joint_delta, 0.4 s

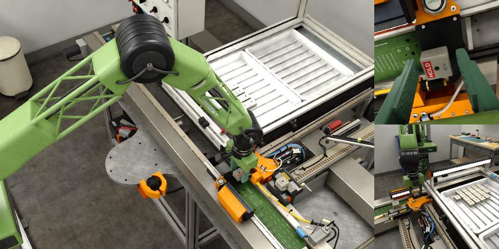R joints 12 52 95 0 32 -18, 902 -185 141, 0 0 -100, -11 99 0, 50. Torso joints 789. Base. Camera 344 -884 1380, 30 59 -74, 89 -45 0

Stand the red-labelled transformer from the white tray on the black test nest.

R502463501501536498500
